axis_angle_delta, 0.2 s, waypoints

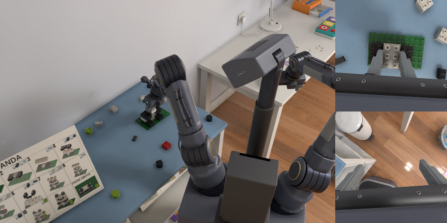R 509 -82 219, 37 13 -92, 33 -95 -1, 110. L 360 509 90, 18 36 -91, 89 -45 0, 30. Base. Camera -766 27 1193, 69 24 -68, 30 -95 -3

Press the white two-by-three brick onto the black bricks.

right position: 0.1 0.0 0.0
left position: 0.0 0.1 -0.8; rotation: -0.76 -0.51 0.39 0.2; gripper: 0.0
base: 0.0 0.0 -0.1
